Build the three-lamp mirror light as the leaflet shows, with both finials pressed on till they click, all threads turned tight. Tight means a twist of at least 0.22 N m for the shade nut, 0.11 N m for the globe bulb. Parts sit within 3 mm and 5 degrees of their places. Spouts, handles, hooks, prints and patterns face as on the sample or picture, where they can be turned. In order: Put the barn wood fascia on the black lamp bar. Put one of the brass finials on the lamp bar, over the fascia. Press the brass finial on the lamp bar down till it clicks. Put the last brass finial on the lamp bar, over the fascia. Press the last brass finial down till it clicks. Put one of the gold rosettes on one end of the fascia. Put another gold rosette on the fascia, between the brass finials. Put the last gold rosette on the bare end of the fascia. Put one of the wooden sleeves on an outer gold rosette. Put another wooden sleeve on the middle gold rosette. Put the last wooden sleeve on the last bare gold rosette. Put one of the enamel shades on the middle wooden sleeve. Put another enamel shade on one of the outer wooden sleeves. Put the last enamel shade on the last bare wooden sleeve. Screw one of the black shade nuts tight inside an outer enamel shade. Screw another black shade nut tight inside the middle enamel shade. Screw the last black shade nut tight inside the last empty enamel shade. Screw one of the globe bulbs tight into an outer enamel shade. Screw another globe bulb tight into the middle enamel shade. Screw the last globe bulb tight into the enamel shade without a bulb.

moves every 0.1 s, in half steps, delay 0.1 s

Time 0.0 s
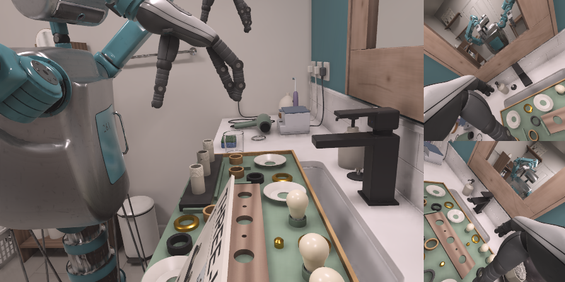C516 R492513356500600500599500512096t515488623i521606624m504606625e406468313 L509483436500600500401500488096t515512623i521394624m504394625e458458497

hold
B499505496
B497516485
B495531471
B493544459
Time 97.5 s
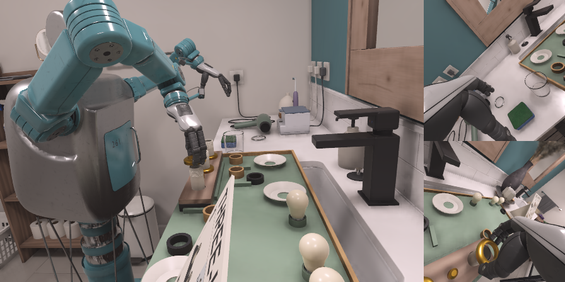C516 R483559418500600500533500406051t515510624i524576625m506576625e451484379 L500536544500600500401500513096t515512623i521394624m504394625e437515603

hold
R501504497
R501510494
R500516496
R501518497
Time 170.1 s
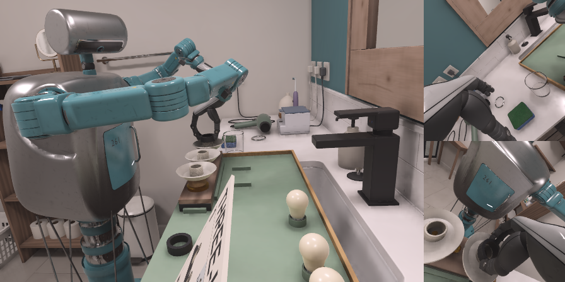C516 R490561475500600500408500539042t516517624i524573625m507574625e472520414 L500536544500600500401500513096t515512623i521394624m504394625e437515603

R500518500e499498498
R499516498e502498499
hold
R502502499
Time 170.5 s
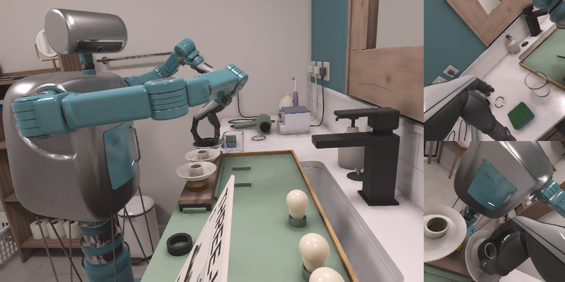C516 R490565475500600500408500540042t516517624i524573625m507574625e472519414 L500536544500600500401500513096t515512623i521394624m504394625e437515603

Rt501523495
hold
R502500499500502500500
R502500499500524500500
R502500499499552498500
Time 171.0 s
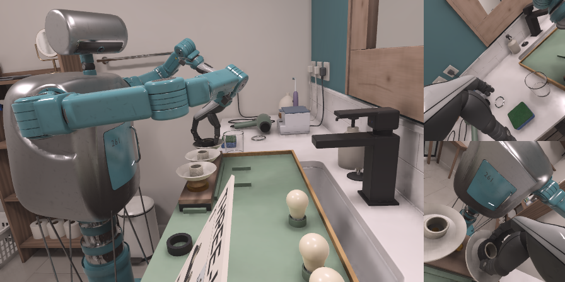C516 R490565475500600500409500542042t516517624i524574625m507574625e472520414 L500536544500600500401500513096t515512623i521394624m504394625e437515603

R502500499499580498500e492494415
R503500498500600500500
R503500498502608499500e476474400
R502500496502610499500
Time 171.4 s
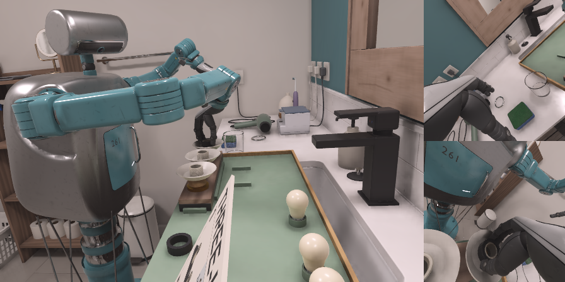C516 R490565475500600499449501586042t516517624i524574625m507575625e470519398 L500536544500600500401500513096t515512623i521394624m504394625e437515603

R501500497502600499500e471438438
R501500497502588499500e471416464
R501500497502582499500
R501500497500576500500
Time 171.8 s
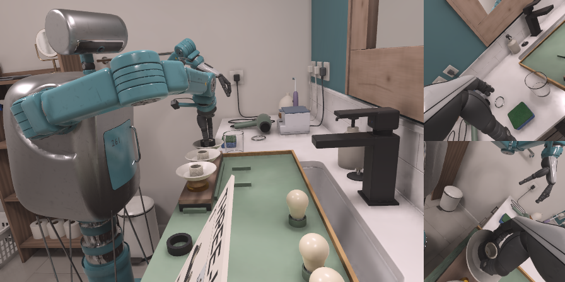C516 R491565475501600499517500599042t516517624i524574625m507575625e464506385 L500536544500600500401500513096t515512623i521394624m504394625e437515603

R501500497500570500500
R499502498500570500500e493464523
R499502498500580500500e510510513
R499500498500592500500e519518531
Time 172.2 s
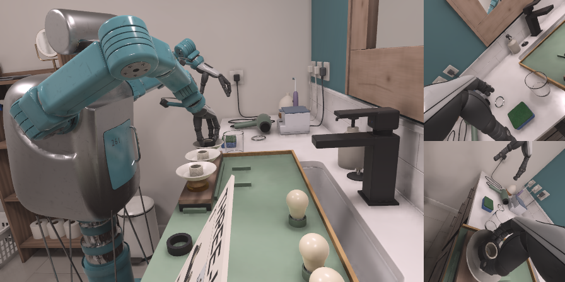C516 R491565475501600499564500577042t515517624i524574625m507575625e461492388 L500536545500600500401500513096t515512623i521394624m504394625e437515603

R499500498500600500500
R499500498499606498500
R499500498499610498500e511484601
R500500500501612497500
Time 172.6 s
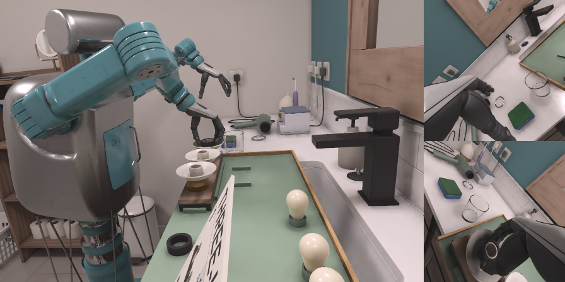C516 R491565475500600499599500514042t516517624i524574625m507575625e464494399 L500536544500600500401500513096t515512623i521394624m504394625e437515603

R500500500501610497500e520540589
R500500500500608500500e527584575
R500500500500608500500
R500500500500610500500
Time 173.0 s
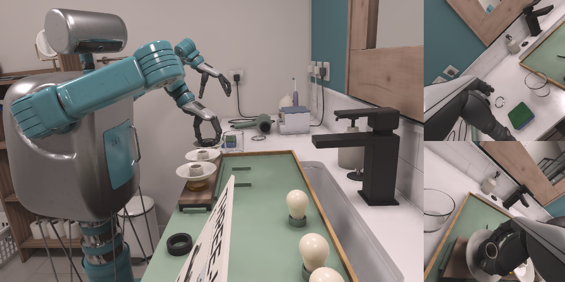C516 R491565475500600500578500438042t515517624i524574625m507575625e468501418 L500536544500600500401500513096t515512623i521394624m504394625e437515603

R500500500499610498500e492518571
R500502500500608500500e485498563
R500500500499594498500e483490553
R500500500499576498500e483486541
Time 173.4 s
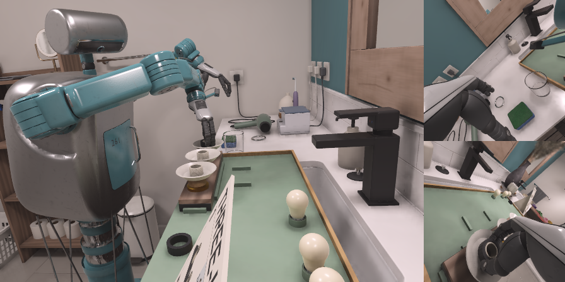C516 R491565475500600499510499401042t515517624i524574625m507575625e467506432 L500536544500600500401500513096t515512623i521394624m504394625e437515603

R501500502502548499500e487484525
R501500502502520499500
hold
R501500502500500500500
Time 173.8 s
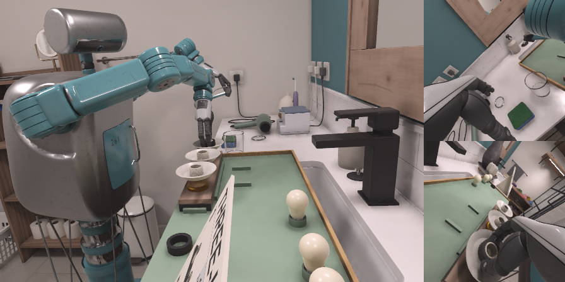C516 R491565475500600499481499402042t515517624i524574625m507575625e465503438 L500536544500600500401500513096t515512623i521394624m504394625e437515603

hold
Rt503520496i498489498m499489497
R501500502500496500500t502509499i499495499m500495499
R501500502500490500500t500499500i500501500m501500500
R501500502502482499500m501501500e506506487
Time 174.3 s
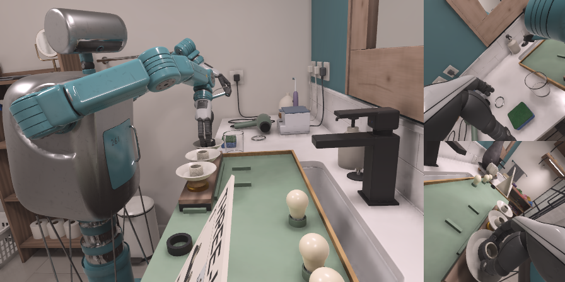C516 R491565475500600499482499402043t515516624i524574625m507575625e465504438 L500536544500600500401500513096t515512623i521394624m504394625e437515603

R500500500502472499500t499498500i500501500m500501500e512514481
R502502499500456500500t500498500i500501500m500501500
R500500500498436501500t500496500i500503500m500503500e507496470
R500498500500418500500t500496500i500506500m500505500e512500455
